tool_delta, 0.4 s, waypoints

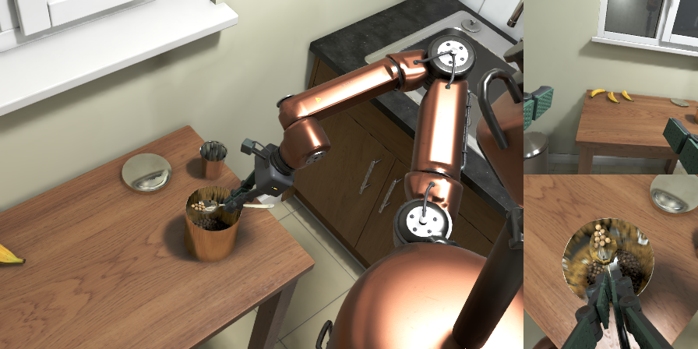R 74 1122 822, -51 86 -1, -6 -3 100, 5. L -146 969 18, -56 7 83, 83 12 55, 138. Camera 2034, 10 77 63, 99 -13 0

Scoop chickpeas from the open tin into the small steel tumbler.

R499508483511529485495 L500500500500500500500
